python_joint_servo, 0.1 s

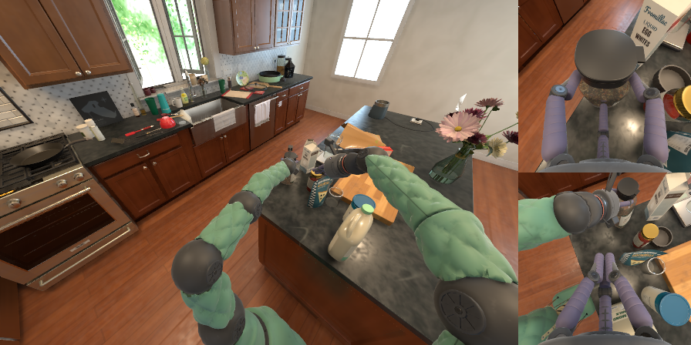R joints -34 36 8 67 15 44 104, 596 243 342, 25 66 -71, 94 2 35, 4. L joints 16 7 73 25 117 -22 81, 748 461 163, 72 38 -58, 66 -63 41, 74. Torso joints 247. Camera 39 59 811, 55 50 -67, 67 -74 0
right.servo_j([-0.594, 0.629, 0.143, 1.174, 0.258, 0.768, 1.808])
right.gripper.move(0.004)
left.servo_j([0.277, 0.127, 1.274, 0.441, 2.037, -0.382, 1.421])
left.gripper.move(0.074)
torso.move(0.247)

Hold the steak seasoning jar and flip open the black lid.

right.servo_j([-0.594, 0.627, 0.144, 1.176, 0.258, 0.767, 1.808])
right.gripper.move(0.007)
left.servo_j([0.275, 0.120, 1.272, 0.442, 2.035, -0.381, 1.420])
left.gripper.move(0.064)
